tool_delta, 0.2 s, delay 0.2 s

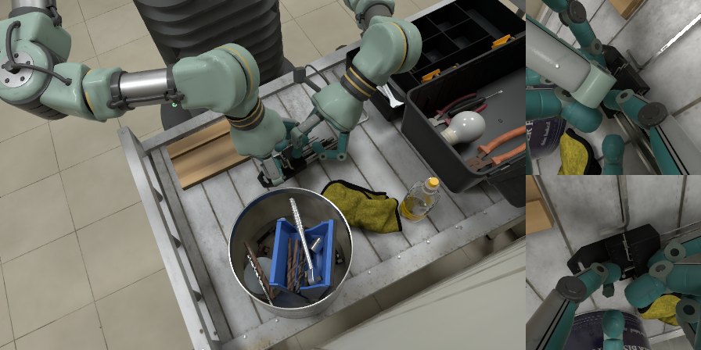R -45 609 316, 22 97 -7, 94 -23 -26, 10, tips 0 -1 147, 17 10 108, -17 9 108. L -3 607 338, -65 64 -40, -27 30 92, 11, tips 0 -2 146, 16 -10 108, -16 -10 109. Base. Camera 643, -11 90 43, 99 12 0

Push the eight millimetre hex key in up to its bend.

R503509502497504496501t500502499i500500500m500500500 L492505507498499499512t500522509i500499500m500500500 B500500500
